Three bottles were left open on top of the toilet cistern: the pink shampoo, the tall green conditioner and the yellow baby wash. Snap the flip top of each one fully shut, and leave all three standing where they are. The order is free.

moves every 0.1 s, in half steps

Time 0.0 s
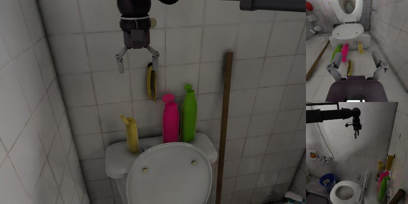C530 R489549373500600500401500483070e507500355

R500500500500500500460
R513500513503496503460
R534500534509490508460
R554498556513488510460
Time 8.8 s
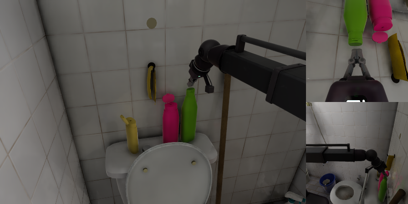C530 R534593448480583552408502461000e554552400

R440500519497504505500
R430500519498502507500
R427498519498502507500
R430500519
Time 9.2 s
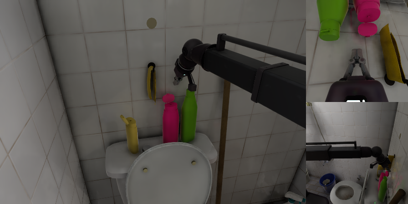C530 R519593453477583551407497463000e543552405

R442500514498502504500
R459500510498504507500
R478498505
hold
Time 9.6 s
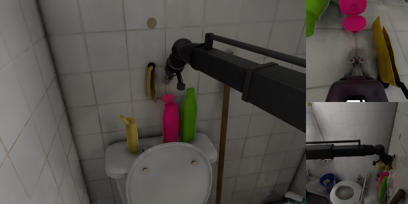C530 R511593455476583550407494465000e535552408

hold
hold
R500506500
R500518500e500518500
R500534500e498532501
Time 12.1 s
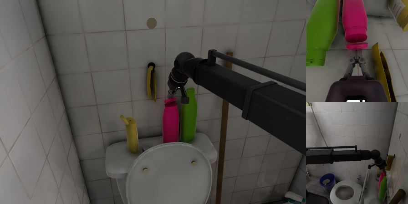C530 R515606445480589541407495465000e536562403

R504522486473500486500
R504520489470500486500
R502512493481500490500
R502502499495500497500
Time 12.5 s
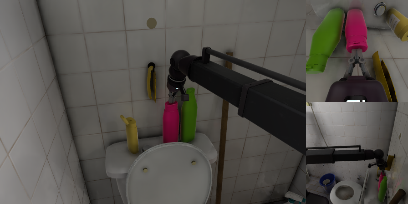C530 R516608443487595527406497465000e533562408

R500498503509500505500
R501490502519500510500
R502484496522500511500
R500482497519500510500
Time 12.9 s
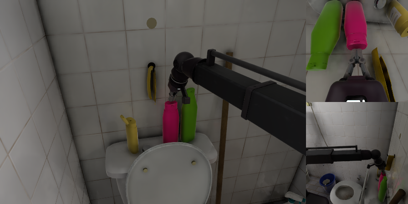C530 R516606443481590538407496465000e536562403

R500490500512500505500
hold
R500498500501500502500
hold
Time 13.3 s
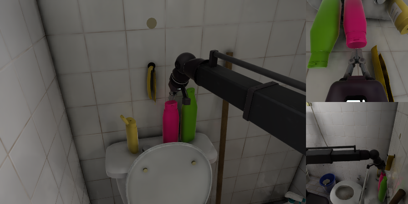C530 R516605443479589542407495465000e537562401

R500500500
R496500498
R476502484499494498500
R453504469496490495500
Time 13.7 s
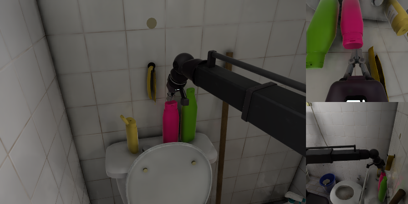C530 R512606441479589540408495462000e535562400

R429504458496486495500
R412504456496482495500
R405504457496482495500
R403504461497484497500
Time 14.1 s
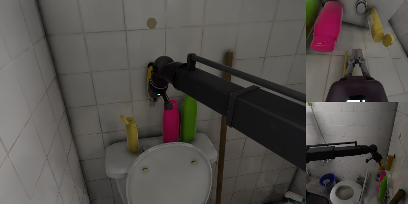C530 R493607431478591535413498451000e520562394

R402502467500484497500
R399500469500482497500
R399500475500482500500
R402500480500484500500
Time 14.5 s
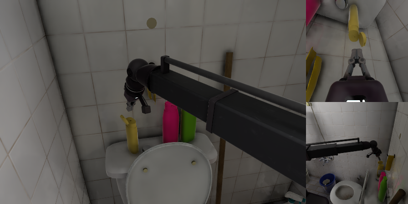C530 R471607426475591533420499441000e502562391

R419500487502488499500
R441498494502490499500
R470498499
hold
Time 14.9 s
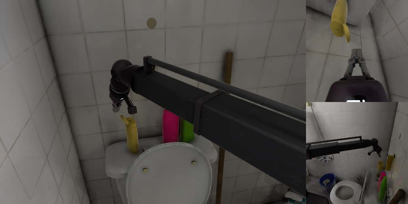C530 R461607424474591532423500436000e490562390

R500500500
hold
R500502500
R500510500e500510500
R500526500e500526500
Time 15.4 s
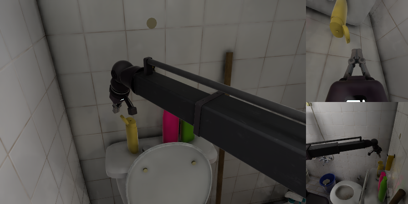C530 R461608424474591532423500436000e490563390

R500542500e498538501
R500550500e498546501
R500548500e498546501
R500538500e500538500
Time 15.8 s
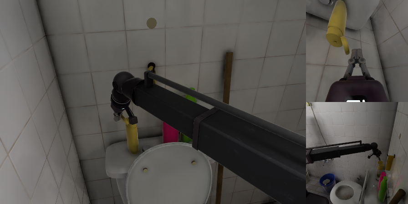C530 R461618424474591532423500436000e490572390

R500520500e500520500
hold
hold
R507496502503500503500
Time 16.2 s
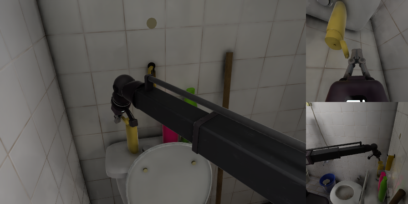C530 R461619424473591532423500436000e490575390

R515494506507500505500
R518488509512502508500
R519484510515504511500
R520486512512504511500
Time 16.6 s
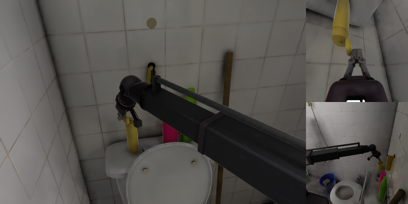C530 R465617426468586540422500437000e496575388

R521490513509502508500
R520496515503502503500
R520504515497502497500
R519510513491504492500
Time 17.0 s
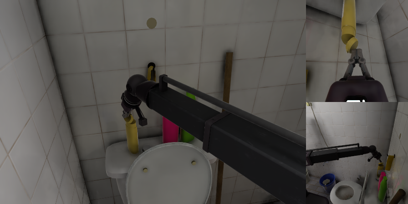C530 R469617429468585541421500439000e500575389

R517514514487504490500
R516518513481502487500
R512520511479502484500
R505512506
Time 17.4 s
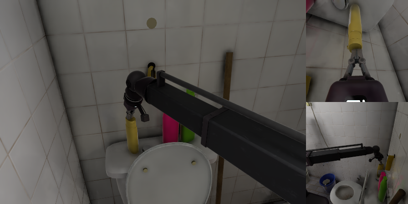C530 R472620431477593530420500440000e499575397

hold
R501500502505500503500
R501492502513500510500
R500486500517500512500
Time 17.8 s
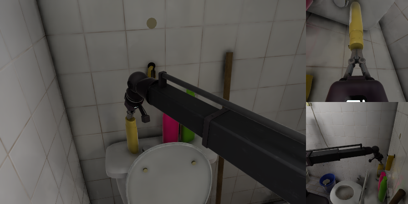C530 R472619432473590536420500440000e500575396

R500484497515500511500
R500490497509500508500
R500496500
hold
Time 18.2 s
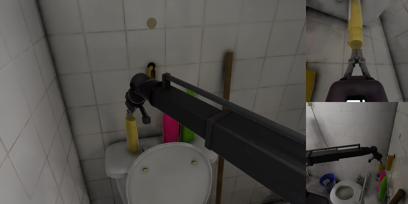C530 R473617431470586541420500440000e503575392

hold
R521502485499500498500
R546504467497502497540
R567504452496502495540
R577504446495504497540
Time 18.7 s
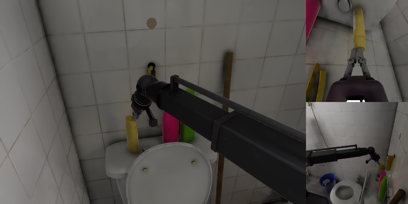C530 R481618425472587539419500441006e510575387

R582504445496504498540
R582500445499504498540
R581500444500504500540
R577500446500506500500
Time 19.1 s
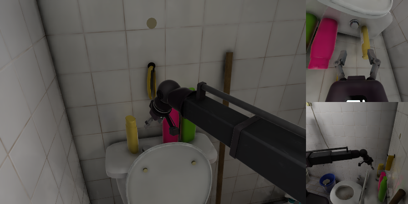C530 R499618413473588539417500444057e526575374

R565500456
R547500469
R523500484500502500500
hold
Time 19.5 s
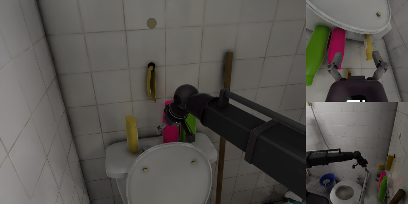C530 R509618406474588540416500446070e535575366

hold
hold
hold
hold
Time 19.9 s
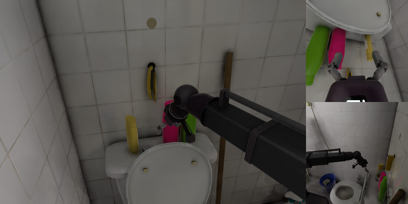C530 R509618406474588540416500446070e535575366

hold
hold
hold
hold
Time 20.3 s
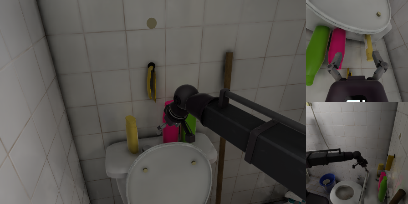C530 R509618406474588540416500446070e535575366

hold
hold
hold
hold
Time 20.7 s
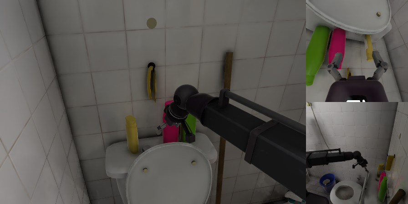C530 R509618406474588540416500446070e535575366

done
